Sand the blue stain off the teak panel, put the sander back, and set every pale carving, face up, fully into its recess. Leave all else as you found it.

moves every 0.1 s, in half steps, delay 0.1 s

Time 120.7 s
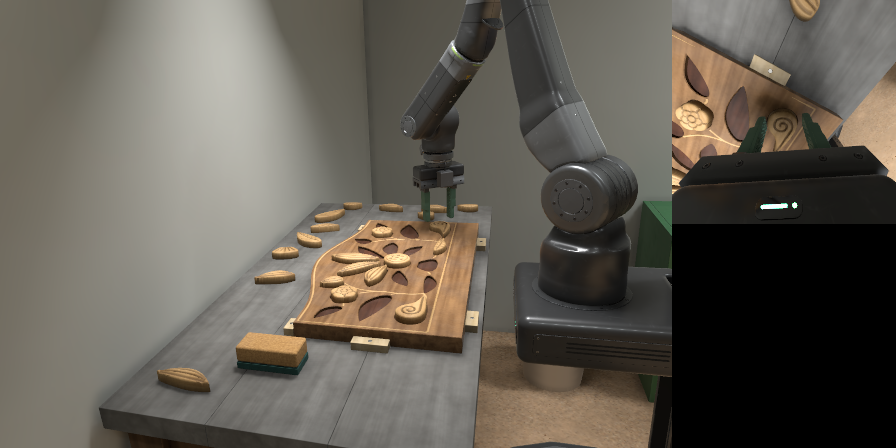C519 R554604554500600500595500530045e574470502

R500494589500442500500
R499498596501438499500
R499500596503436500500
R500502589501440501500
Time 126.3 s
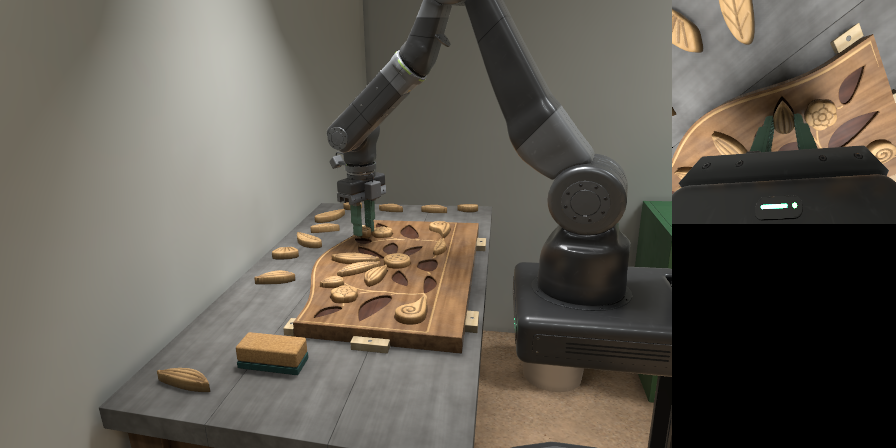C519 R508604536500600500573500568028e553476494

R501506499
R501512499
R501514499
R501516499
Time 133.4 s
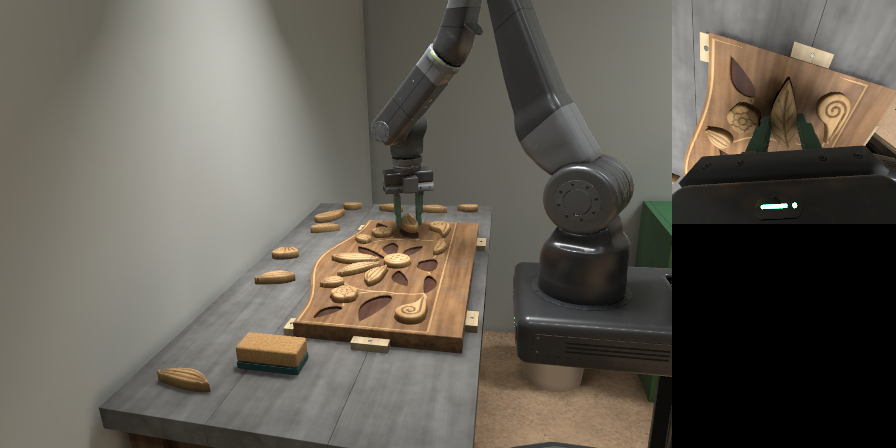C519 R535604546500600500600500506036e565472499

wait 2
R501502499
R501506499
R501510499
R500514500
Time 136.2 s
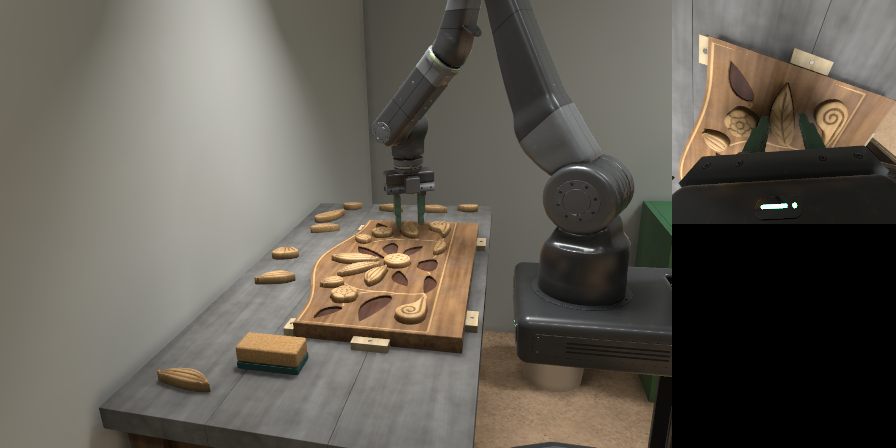C519 R537605549500600500599500512042e565472500

R540488587500450500500
R547496602500442500500
R549500609500436500500
R551498611500434500500
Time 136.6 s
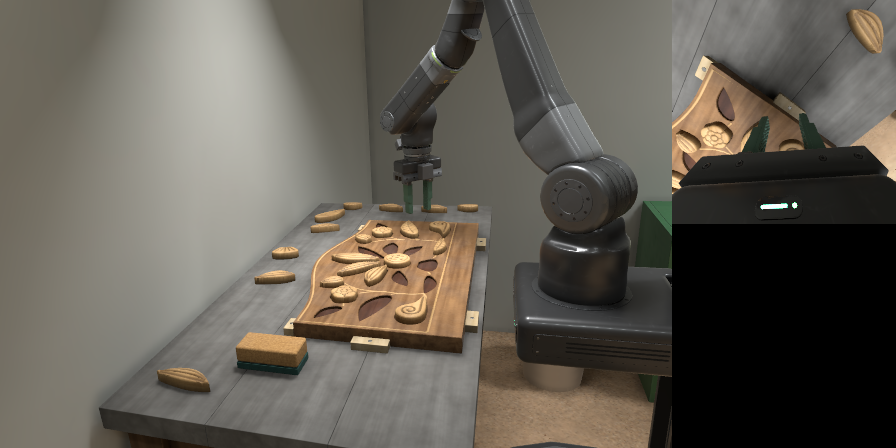C519 R545603568500600500588500548042e568475509

R551498611503434500500
R551500608503438500500
R544502600501442499500
R538504583501450499500
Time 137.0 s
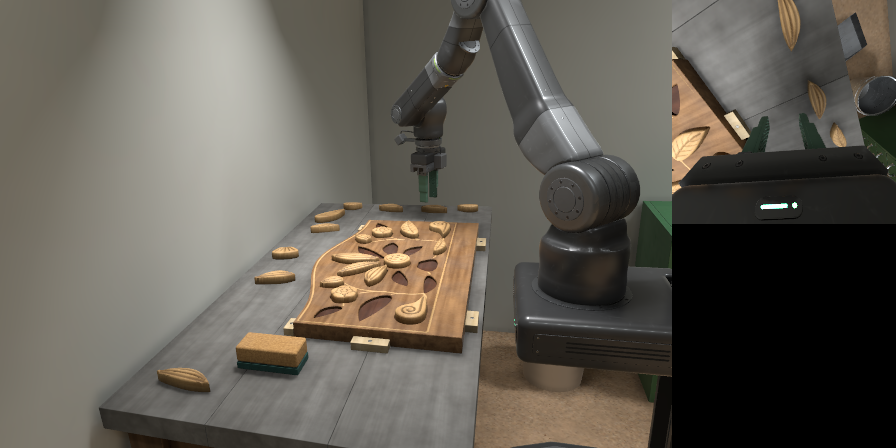C519 R556603592499600500556501583042e572481524

R527508557503464500500
R517510535503478500500
R506508514
R503506503500498500500
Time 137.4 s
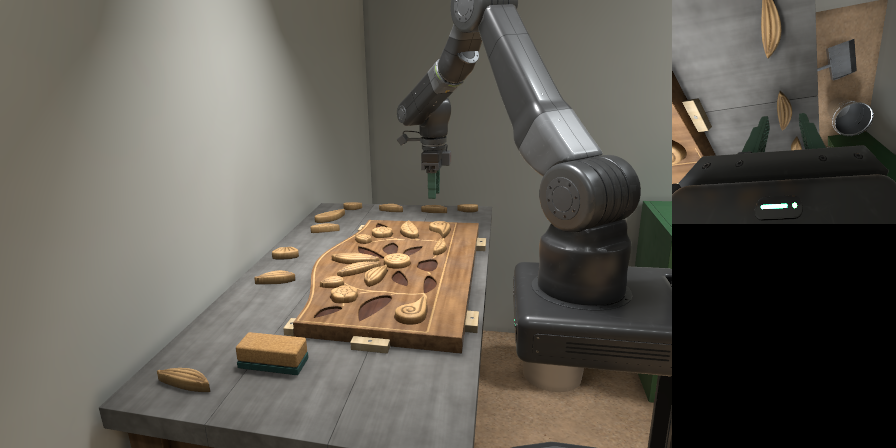C519 R561605604500600500535500594042e574487532

hold
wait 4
R500498497
hold
R500498497
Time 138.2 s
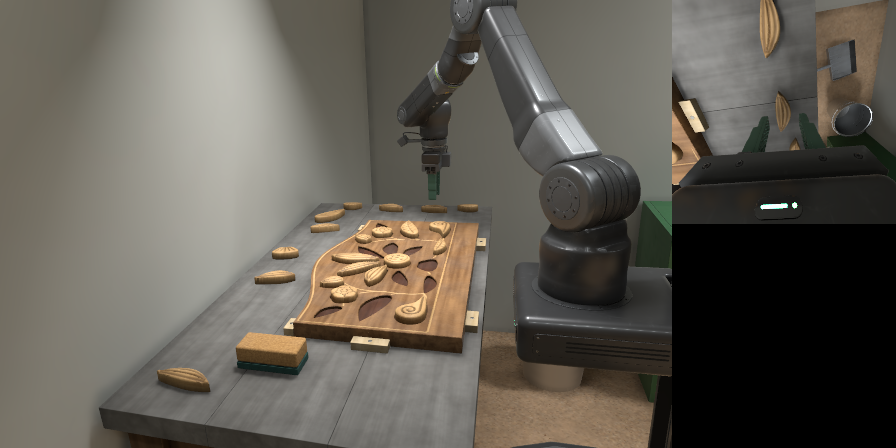C519 R561606604500600500535500594042e574488533

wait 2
R500506497
R500518497
R498530496500502500500
R500534497
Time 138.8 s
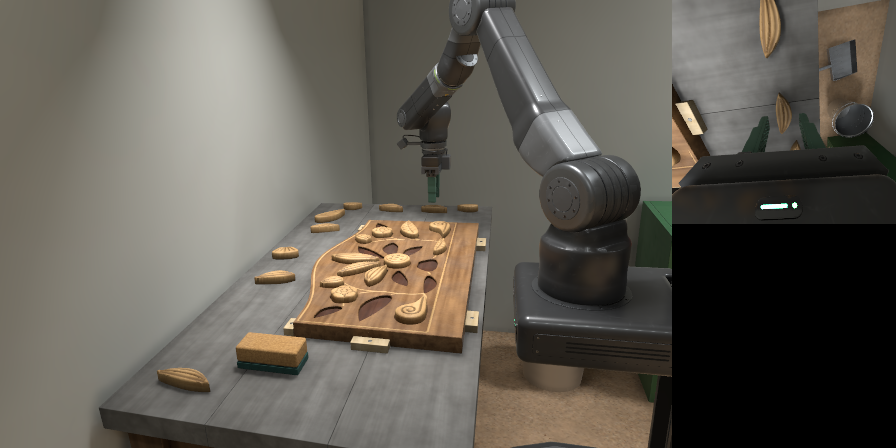C519 R561608604500600500535500594042e573489534

R500530497
R501522499500500500472
R500512497
hold
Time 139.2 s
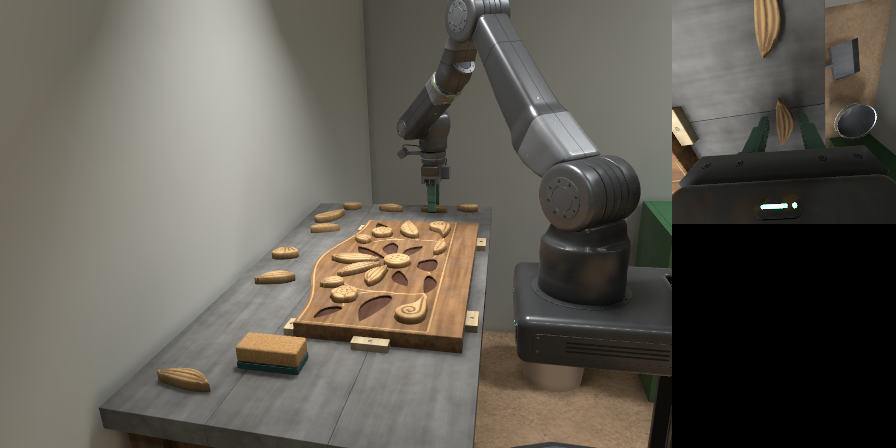C519 R560614604500600500535500594042e572492537

hold
hold
hold
hold
hold
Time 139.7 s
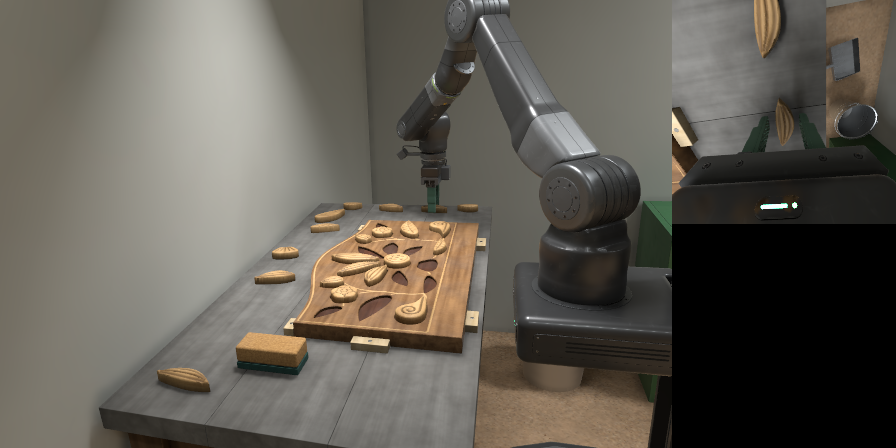C519 R560615603500600500535500594036e572492537

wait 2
R501498499
R501490499
R501478499
R500464497
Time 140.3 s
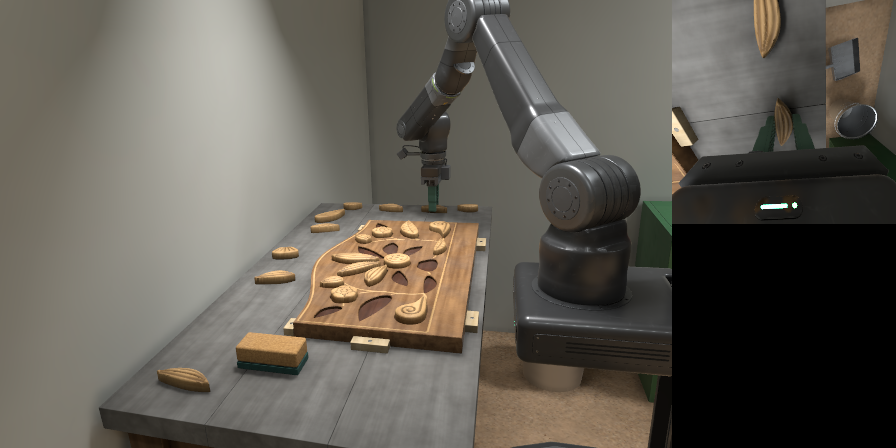C519 R560614604500600500535500594024e572492537

R500458494
R496454480500492500500
R490456461500482500500
R478466435500470500500
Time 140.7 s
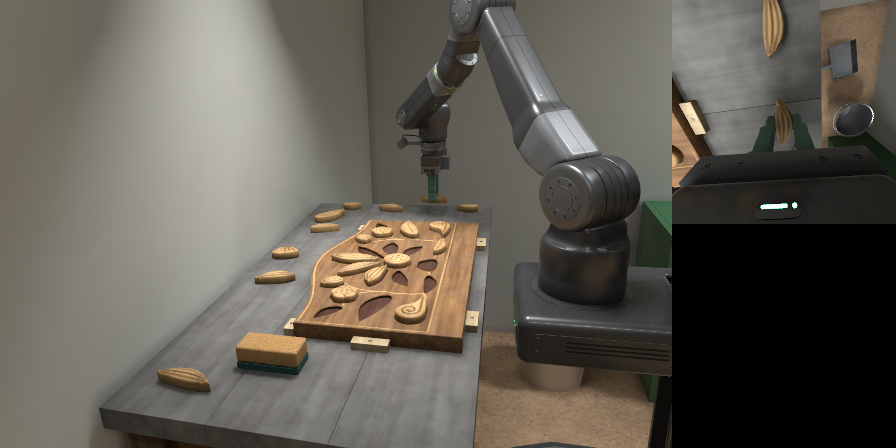C519 R560606602500600500533500594024e573487532

R472480409500458500500
R466492391500448500500
R464496381500442500500
R463498377500440500500
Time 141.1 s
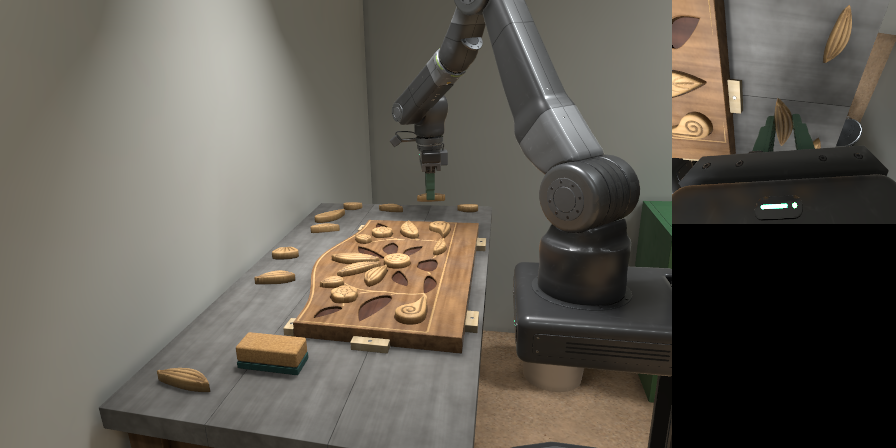C519 R554601584500600500504500600024e572479519

R461498376500442500500
R461500376499442499500
R461500376497440500500
R461498376499440501500
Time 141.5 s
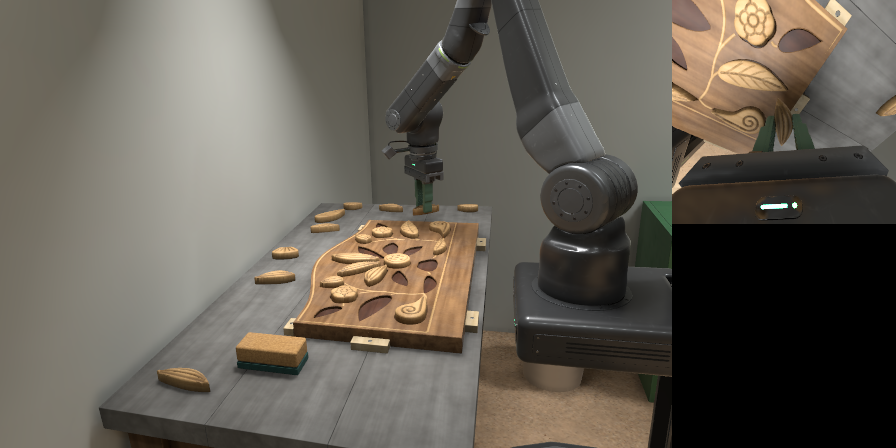C519 R546601558501600501461499592024e571472504

R461498376499442501500
R461500376500442500500
R463500377499442501500
R461498376497440500500
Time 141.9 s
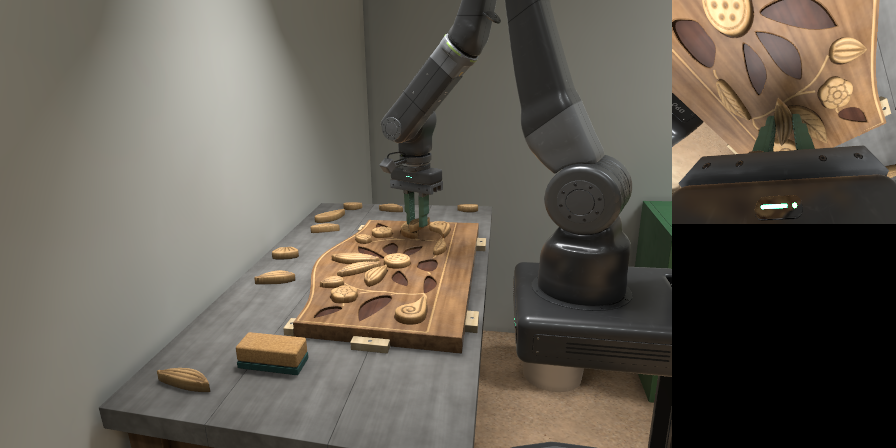C519 R538601532500600501425500567024e570467489

R461498376497440500500
R460500377499442501500
R460500380499442501500
R465502387497446500500
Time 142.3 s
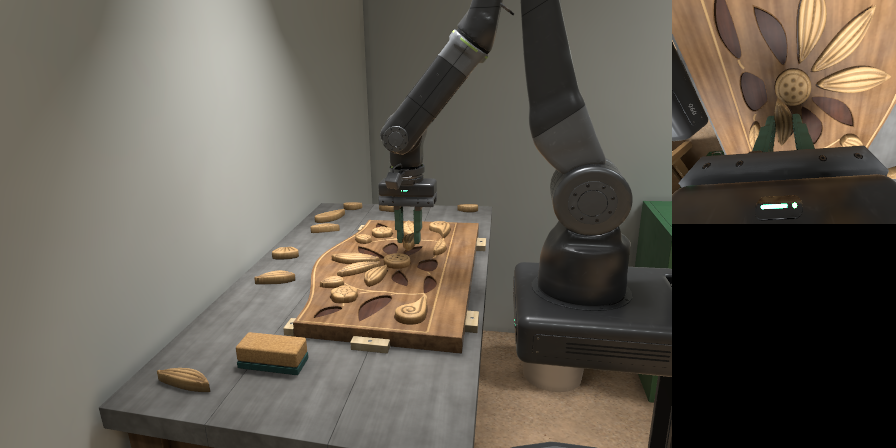C519 R530601505500600501404500528024e571465476

R468506401497454500500
R475510426497466500500
R484512453499478501500
R490510478499488501500
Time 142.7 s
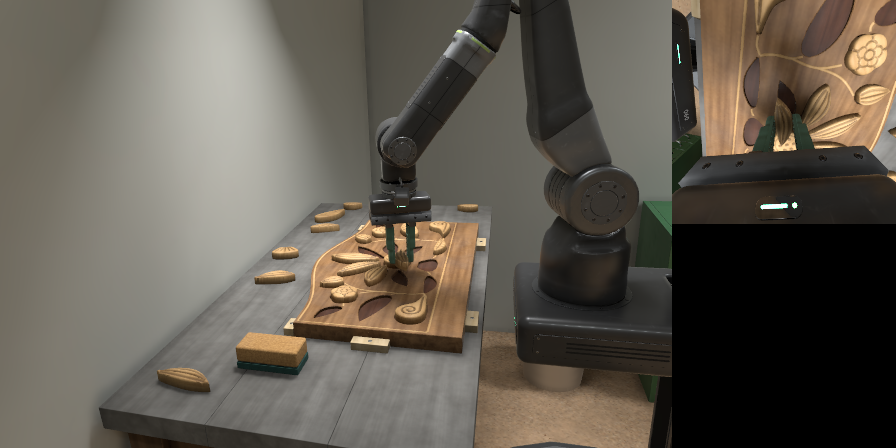C519 R523603485500600501400500494024e569465467

R497508492
hold
hold
hold
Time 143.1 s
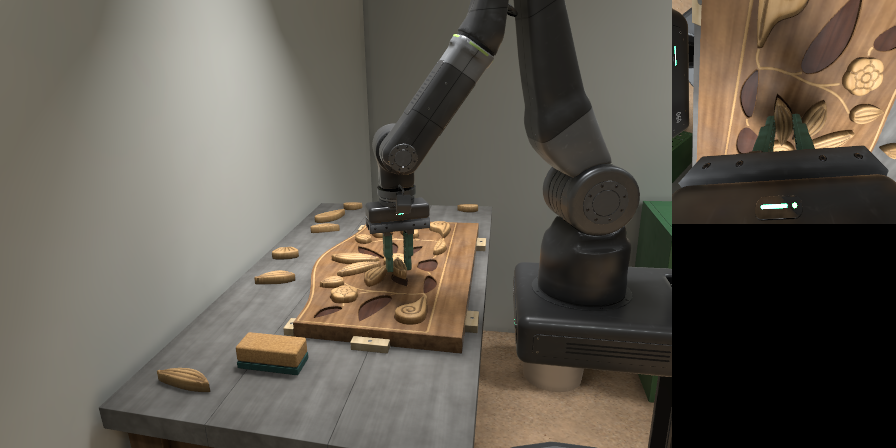C519 R522604482500600500401500489024e567466466

hold
hold
R501500501
hold
R501500501
R501500501
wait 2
R500502500
R500506500
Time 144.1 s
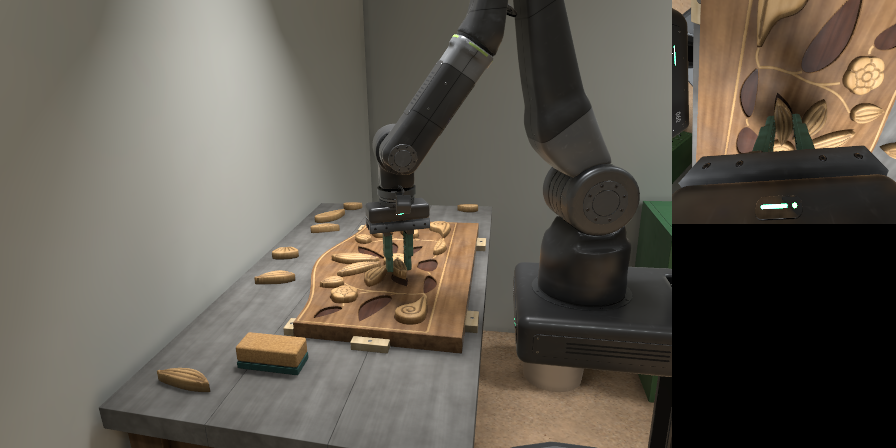C519 R522605482500600500401500489024e566466466

R501512499
R503514500
R503516500
R500516500
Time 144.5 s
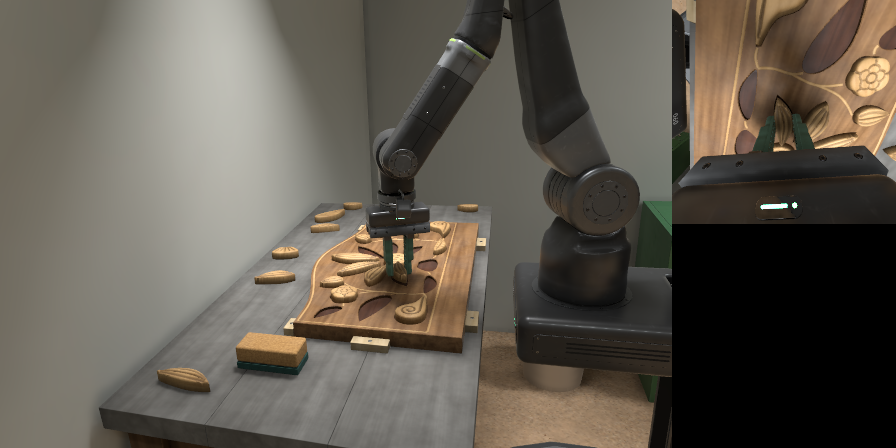C519 R522607482500600500401500489024e564467466

R500512500
R500508500
R500506500500500500500
hold
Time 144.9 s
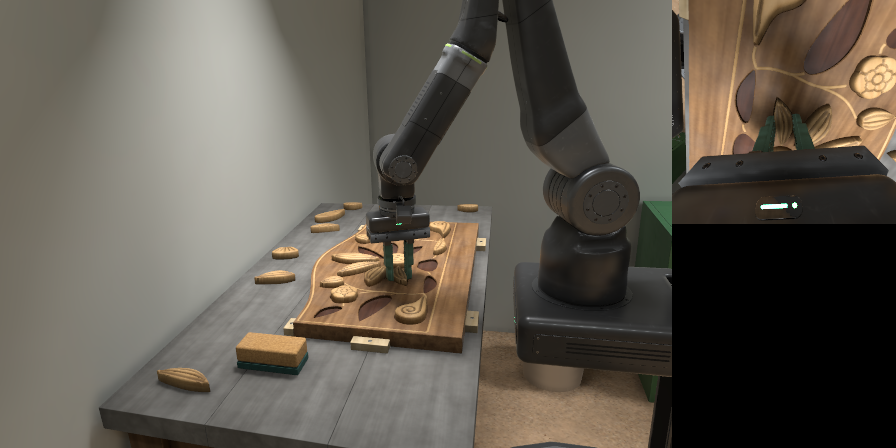C519 R522609482500600500401500489024e561468466

hold
R500500500
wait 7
R500500500500500500510
R500500500500500500506
hold
hold
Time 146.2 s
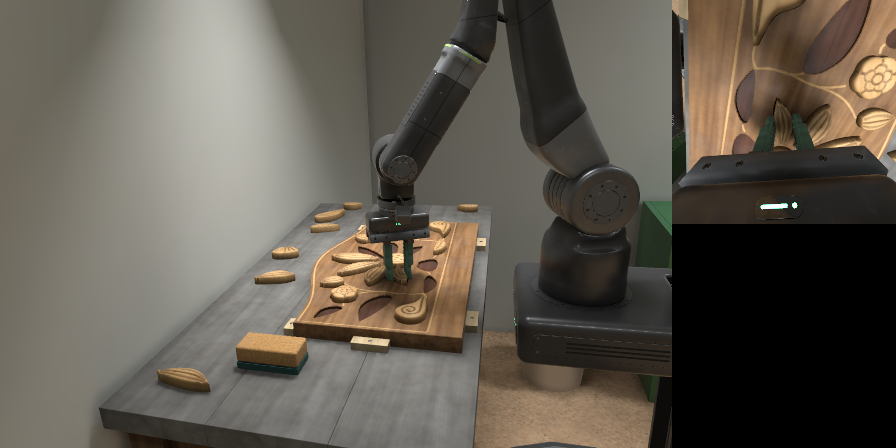C519 R522609482500600500401500489024e561468466

hold
hold
R503498500
R503496500
R501492501
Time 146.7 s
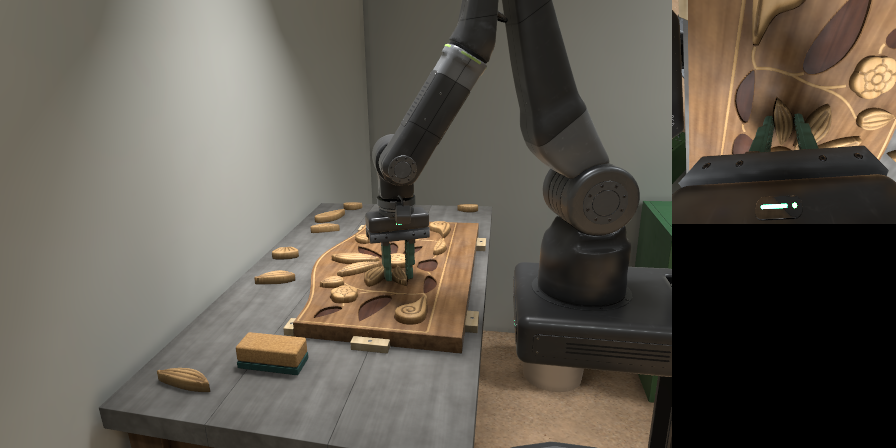C519 R522609482500600500401500489030e561468466

R496482504500504500500
R488474513500512500523
R470474530500526500500
R450480549500540500500
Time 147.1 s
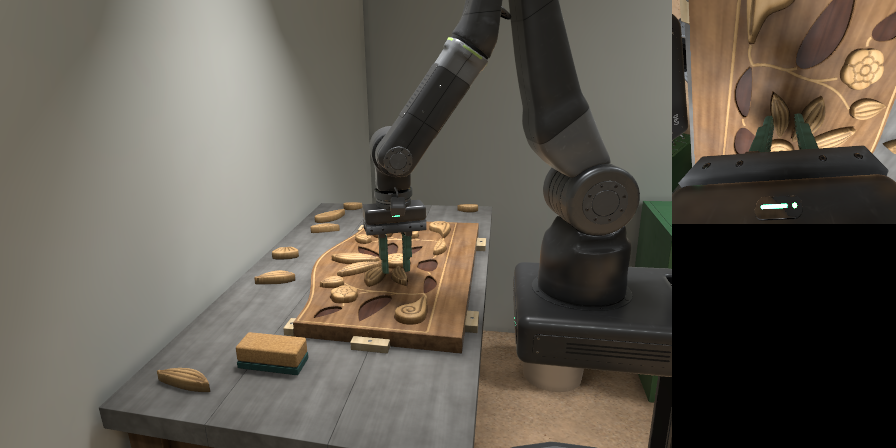C519 R520605484500600500400500495030e564467467

R428488567500558500500
R413496581500570500500
R407500588500576500500
R405500590503578500500
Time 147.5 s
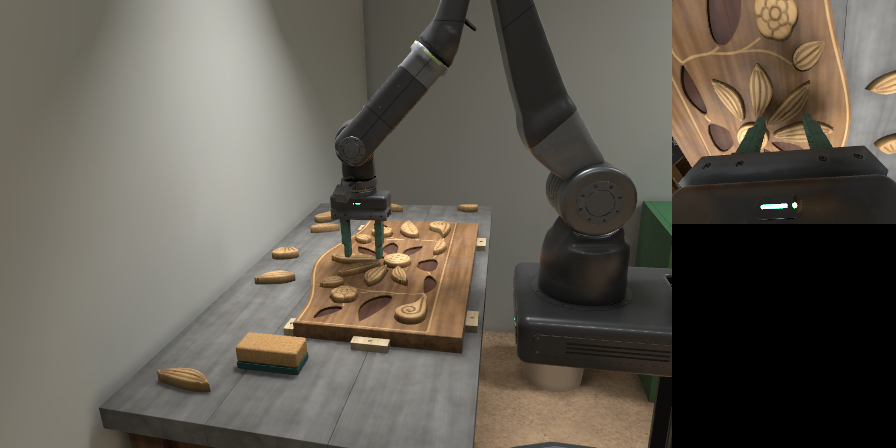C519 R504603499500600499408500539053e557470473

R405498590503578500500
R404498588501578501500
R404500591501578501500
R407500588501578501500
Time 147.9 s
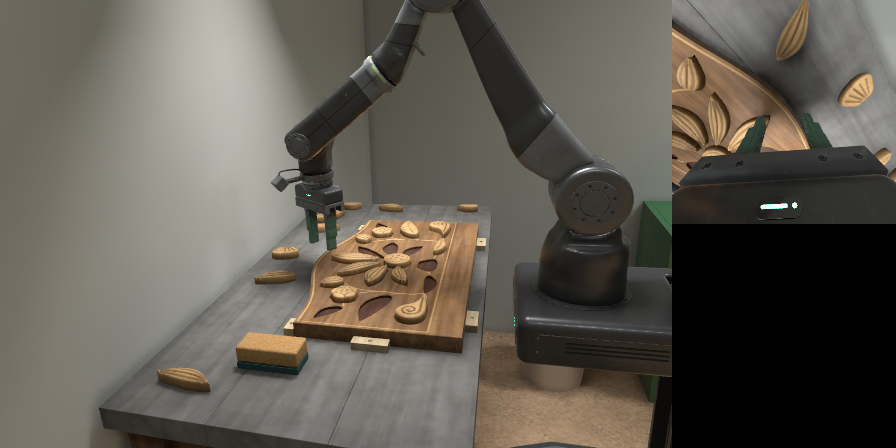C519 R483603518501600500445500583053e543479483

R415502582501572501500
R426504570501562501500
R446508551500544503500
R467508530500528503500
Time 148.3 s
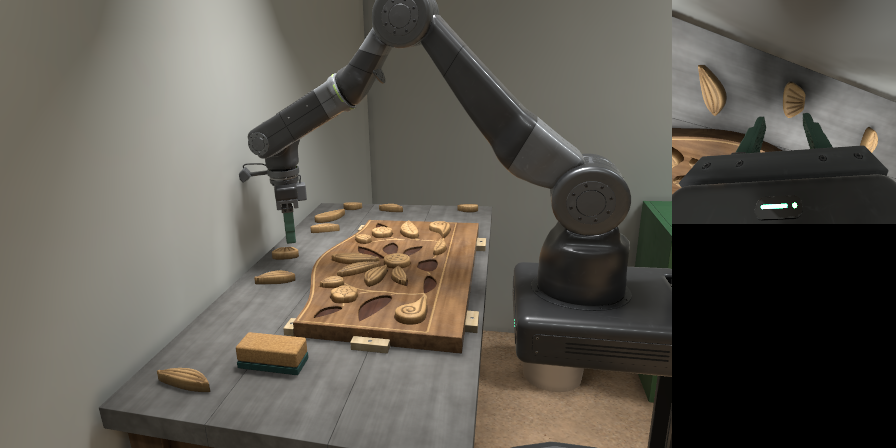C519 R465604535501600500492500600053e530492493

R485506513501514501500
R494504503
hold
R501500499
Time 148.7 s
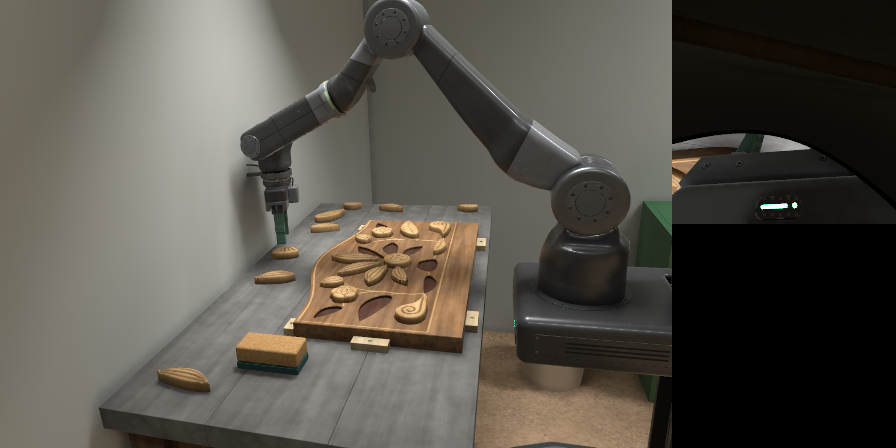C519 R462605538500600500501500600053e527496495

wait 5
R503498497
hold
hold
R503500500
R503508500
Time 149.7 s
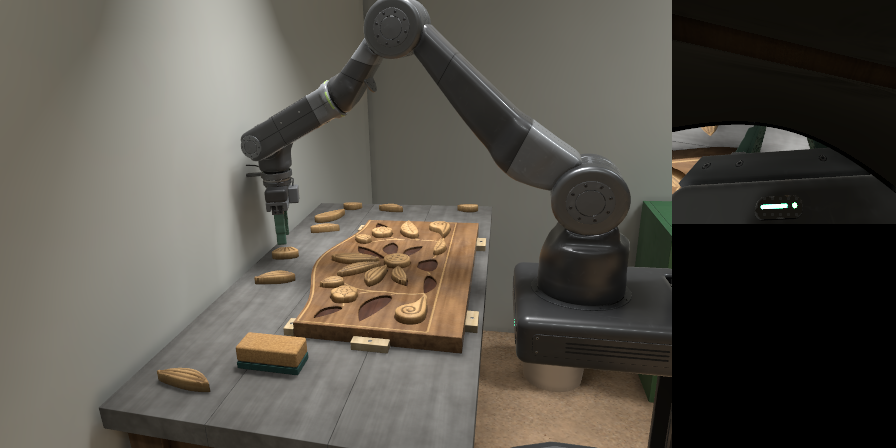C519 R462605537500600500501500600053e527496495

R503518497
R503528497500498500500
R503534497
R501532499
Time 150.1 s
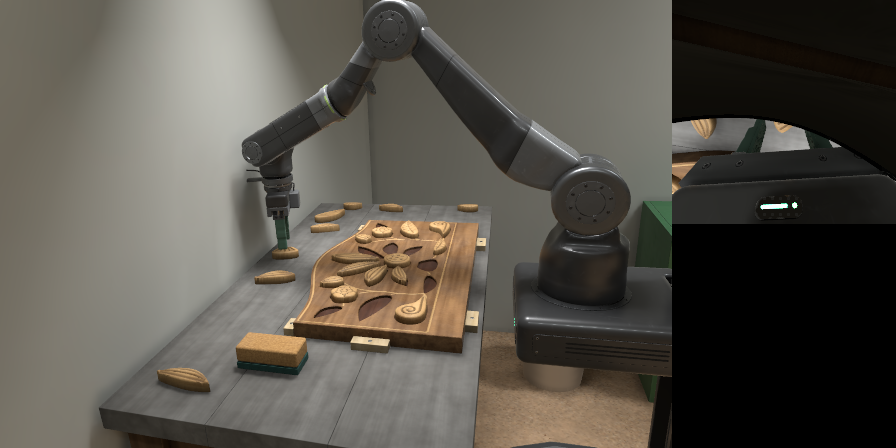C519 R462609537500600500500500600053e526497496

R501522499500500500474
R501512499
hold
hold
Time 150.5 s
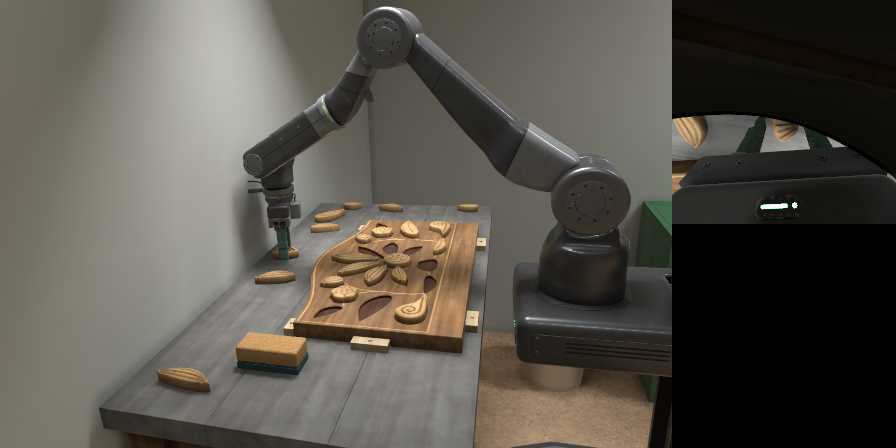C519 R462615537501600500500500600045e524500496

hold
hold
R503496500
R503488500
R501478499
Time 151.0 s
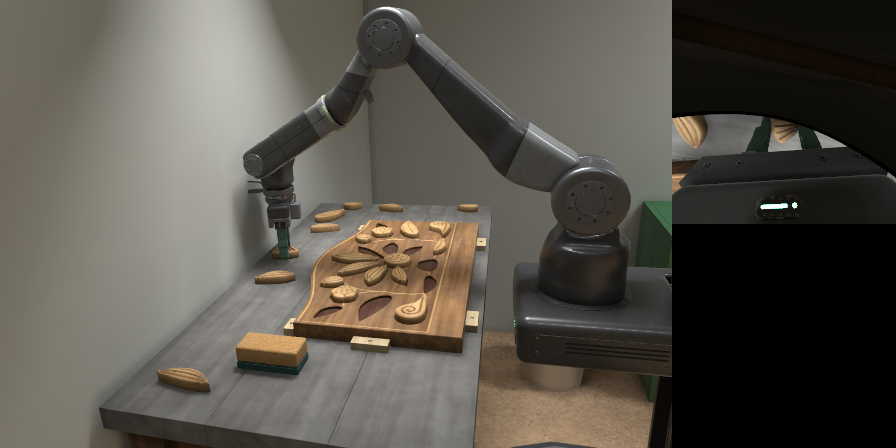C519 R462614537500600500500500600036e524500496

R501466499
R506458497500498500500
R518454492500492500500
R533456481500484500500
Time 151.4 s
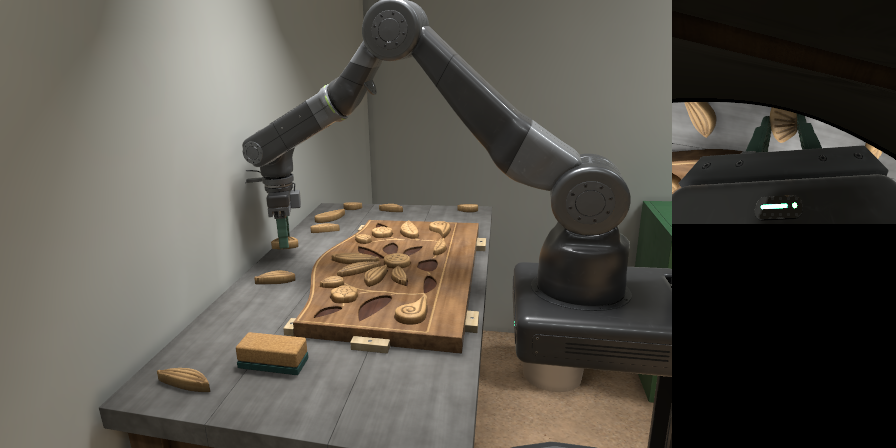C519 R463607537500600500499500600036e526497495

R561468466500472500500
R583480454500460500500
R601490446500452500500
R610496441499448499500
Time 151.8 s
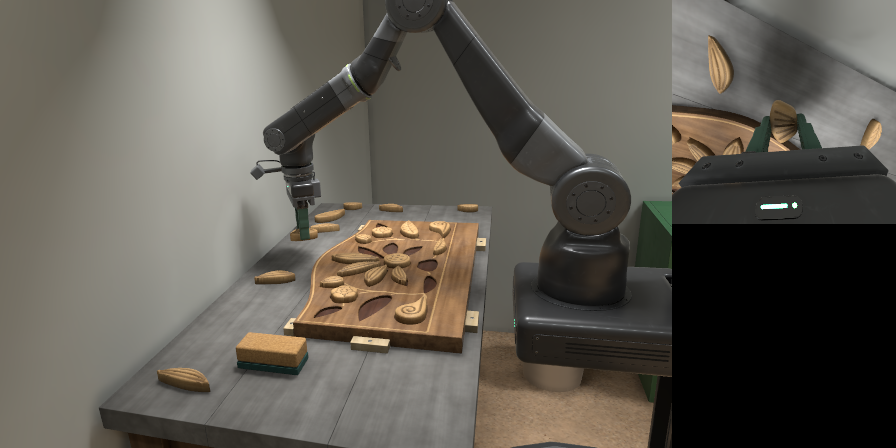C519 R477601529500600501475499597036e536486491

R615498439499446499500
R613498438500446500500
R613498438500446500500
R615498439500446497500
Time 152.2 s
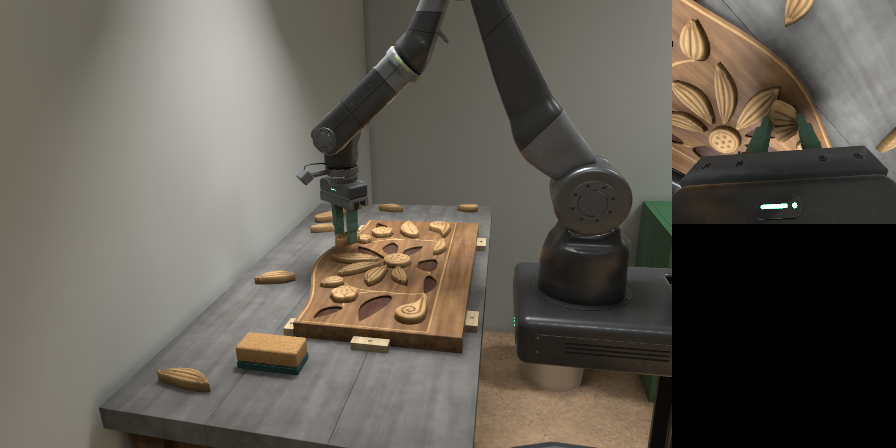C519 R501601516499600500439499579036e551474483

R615500439500448497500
R612500439500448500500
R605502444500450500500
R591504450499456499500
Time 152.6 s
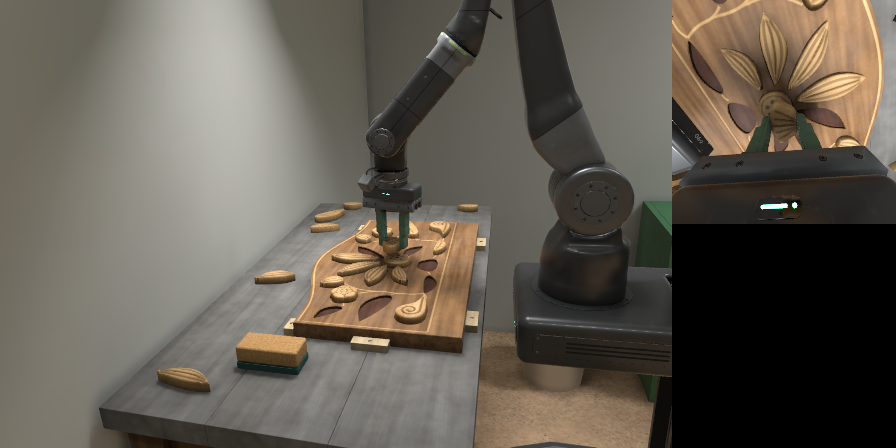C519 R525601503499600501413499550036e567466476

R566510463499468499500
R543512477499480499500
R522510488
R510508495500498500500
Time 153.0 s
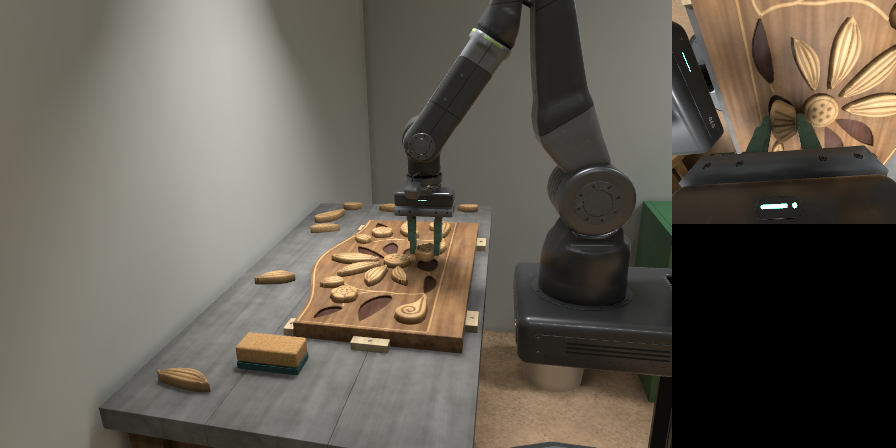C519 R538604496500600500405500530036e575464472

hold
hold
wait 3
R499500501
hold
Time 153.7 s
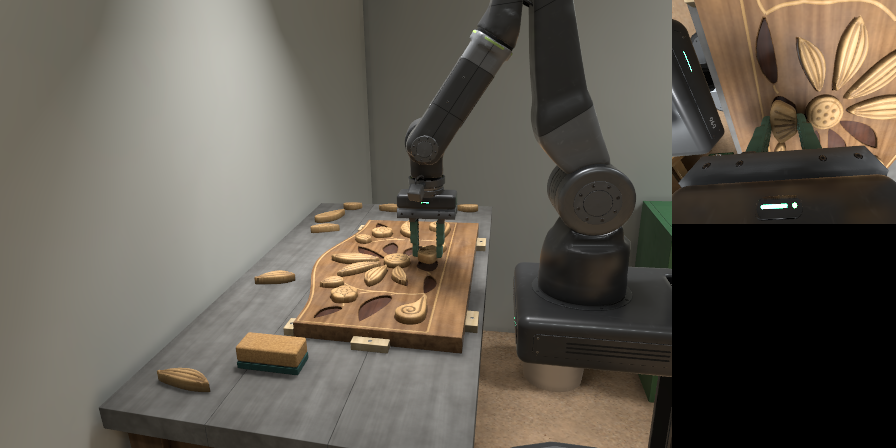C519 R538604496500600500405500530036e574464472

hold
hold
R500502500
R501506501500504500500
R501512501500506500500
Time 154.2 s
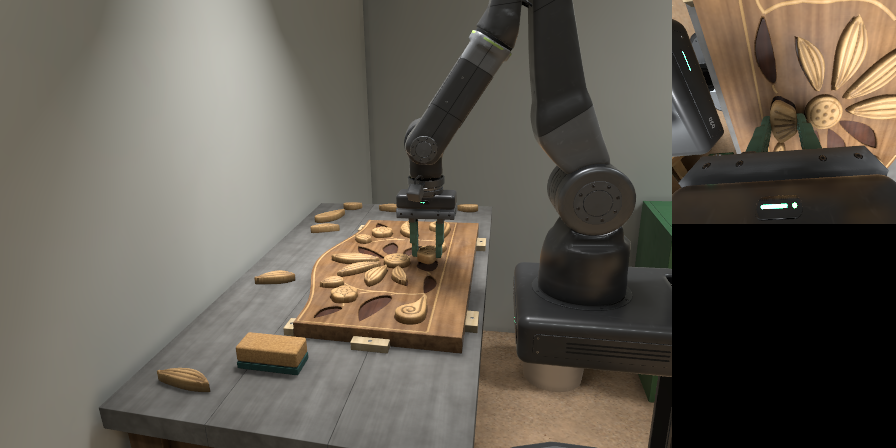C519 R538605496500600500405500530036e574464473

R501516501500506500500
R501516501
R503516500
R501512499
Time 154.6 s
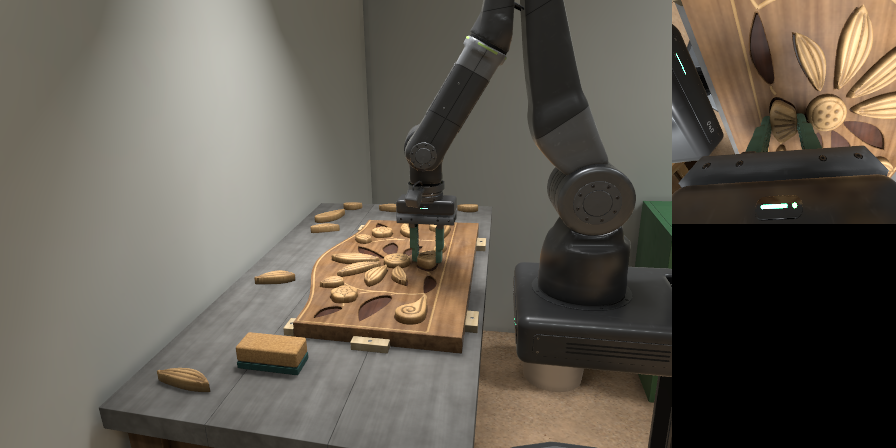C519 R538608497500600500406500533036e570465474

R500510500
R501510501
hold
R501504501
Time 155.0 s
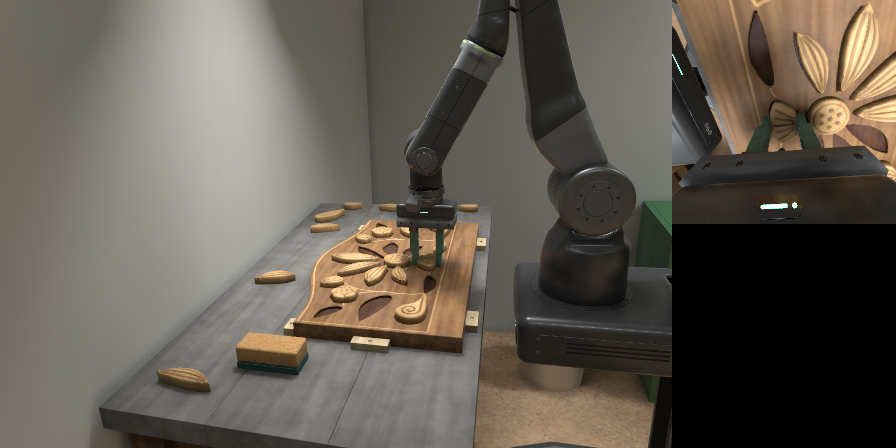C519 R538609496500600500406500533036e568466474

hold
hold
R500500500
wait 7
R500500500500500500510
R500500500500500500506
hold
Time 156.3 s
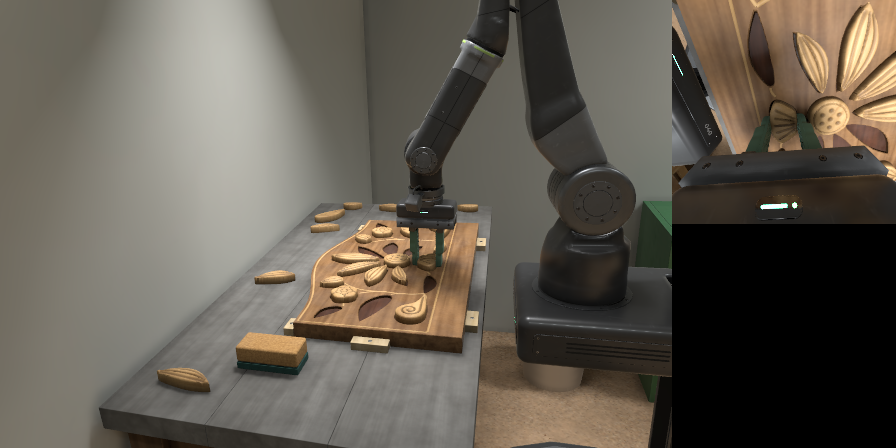C519 R538609496500600500406500533036e568466474

hold
hold
R501496501
R503490503
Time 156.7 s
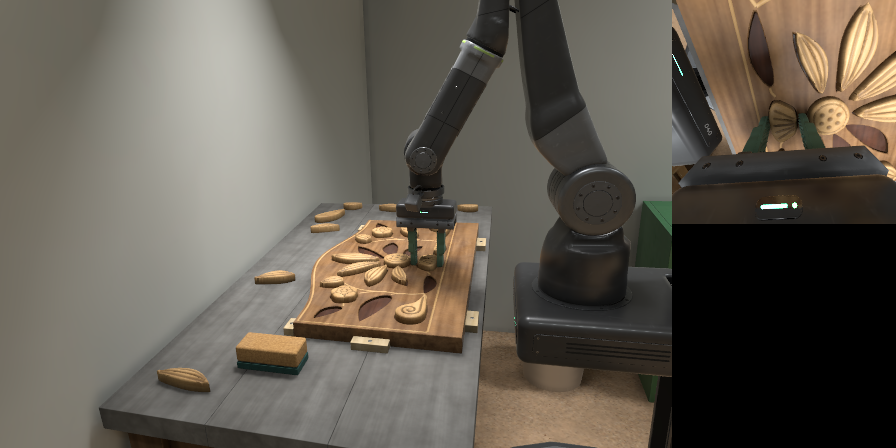C519 R538609496500600500406500533042e568466474

R505480507500502500500
R508474515500506500497
R517474535500514500500
R528480558500522500500
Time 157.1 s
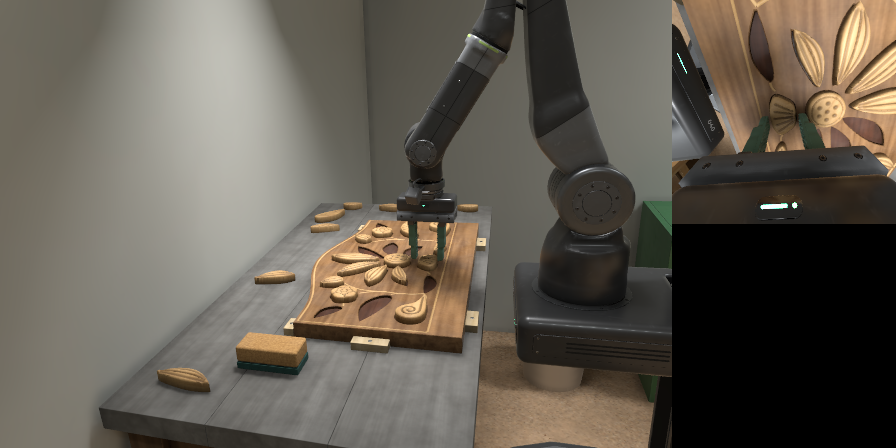C519 R539606498500600500406500535042e572464474

R538488583500532500500
R543494598503540500500
R549498607501542499500
R549500609501544499500
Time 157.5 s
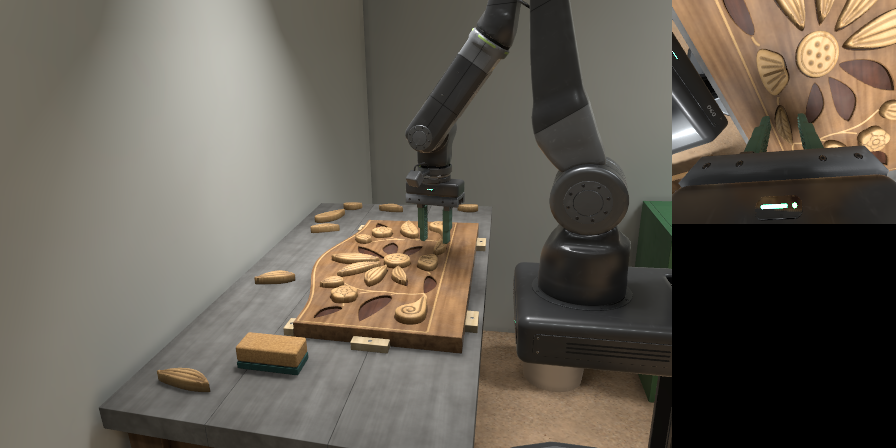C519 R546603514500600500417500555039e577464480

R551502611501544499500
R552500609501544499500
R552500609501544499500
R551500611501544499500
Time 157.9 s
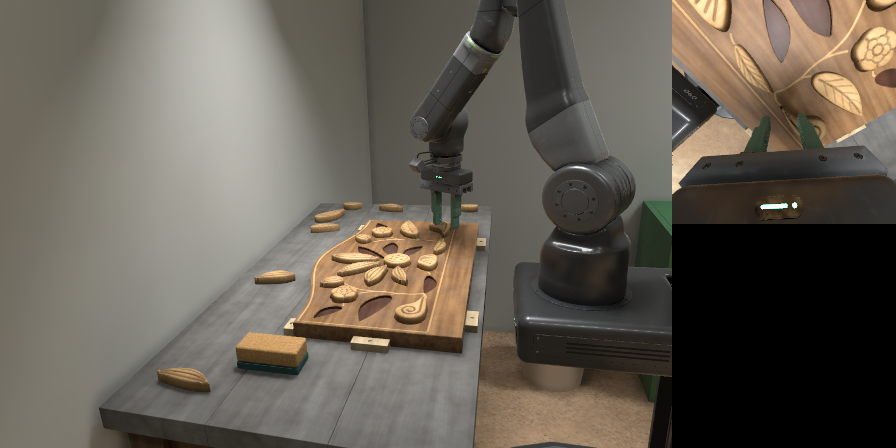C519 R557603538499600499438500579039e578466493

R551500611501544499500
R551500611503544497500
R549500609503544497500
R549500609501544499500
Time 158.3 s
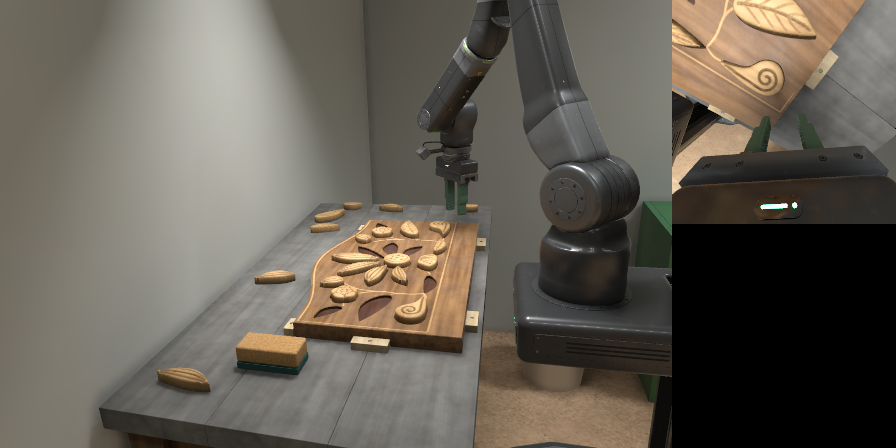C519 R567603561500600499467501594039e580470507

R549500609503544500500
R549500607503542500500
R546502598501538499500
R540504584501534499500
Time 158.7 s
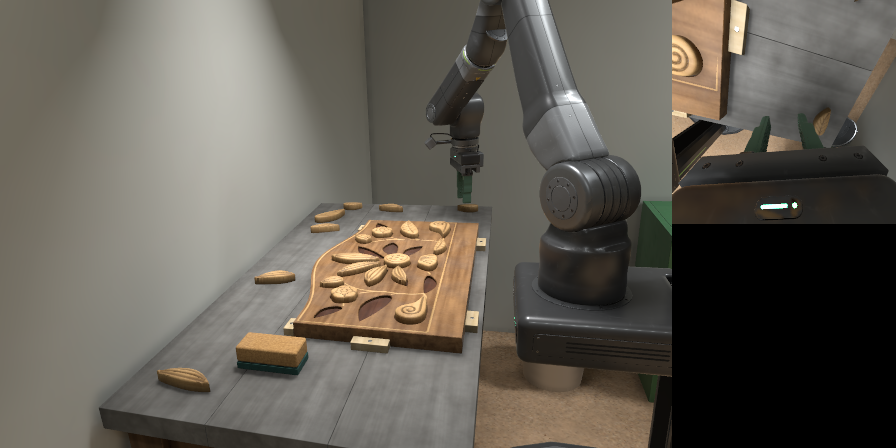C519 R578603585500600500499500600039e583477521

R528508561500526500500
R517510537500516500500
R509508517
R503506503503502500500
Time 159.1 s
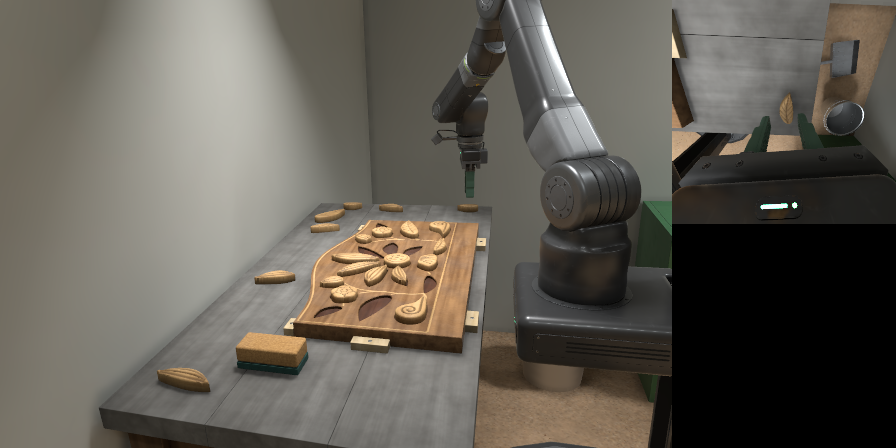C519 R584605599500600499518501598039e585483531

R500502500
hold
hold
hold
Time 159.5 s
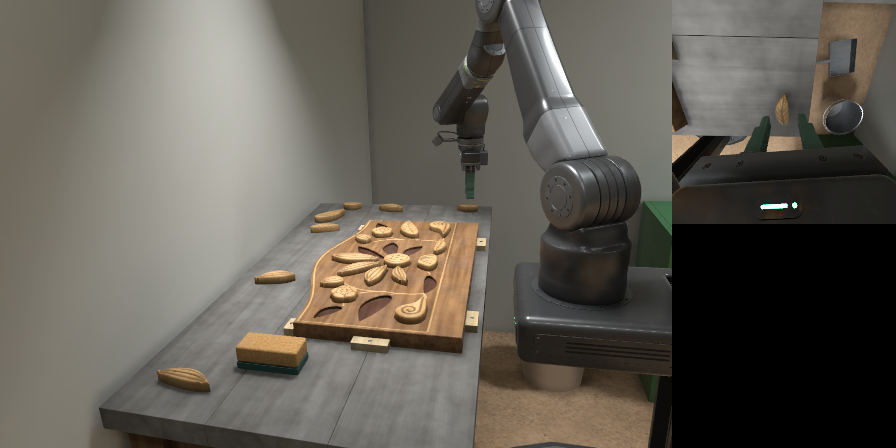C519 R584606600500600500519500598039e585484532

hold
R500498497
hold
R501498496
hold
R500498497
hold
R500500497
R500508497
R498518496
